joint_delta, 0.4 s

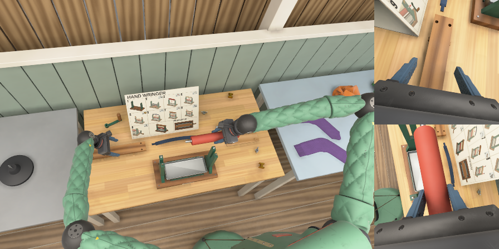R joints 112 35 -112 122 -91 45 0, 660 46 315, 21 45 -87, 98 -6 20, 45. L joints 77 62 -96 70 -52 72 -98, 825 545 66, -4 -59 -80, -100 6 0, 82. Torso joints 684. Base. Camera 222 437 1462, 42 -21 -89, -27 -96 10

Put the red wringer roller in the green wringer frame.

R498394521480460499612484 L501501500502499499501500 B500500500
